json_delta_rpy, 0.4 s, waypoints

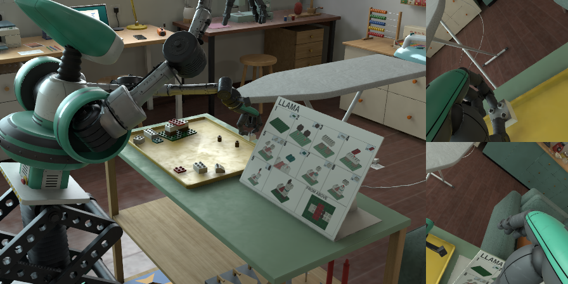R 600 -132 1265, -1 1 -100, 100 -9 -1, 96, tips 15 -12 123, 21 106 124, 4 106 125, -13 107 122, -28 104 102. L 741 -2 815, 0 0 -100, -100 -5 0, 7, tips 17 -31 106, 18 -63 108, 7 -44 66, -10 -40 59, -21 -40 53. Base. Camera -352 -1435 1536, 50 77 -38, 84 -55 0

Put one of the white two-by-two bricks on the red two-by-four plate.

{"right": {"position": {"x": 0.2, "y": 1.2, "z": 0.0}, "rotation": {"roll": -0.1, "pitch": 0.0, "yaw": 0.3}}, "left": {"position": {"x": -47.8, "y": 54.9, "z": 20.0}, "rotation": {"roll": -0.2, "pitch": 0.3, "yaw": -17.7}, "grip": 0.00, "thumb": {"thumb_x": 1.0, "thumb_y": -8.0, "thumb_z": -3.0}, "index": {"index_x": 1.6, "index_y": 7.2, "index_z": -3.5}, "middle": {"middle_x": 0.0, "middle_y": 0.0, "middle_z": -1.0}, "ring": {"ring_x": 0.0, "ring_y": -1.0, "ring_z": -2.0}, "little": {"little_x": 0.1, "little_y": -0.9, "little_z": -1.7}}, "base": {"forward": 0.2, "left": -0.2, "turn_left": 0.1}}
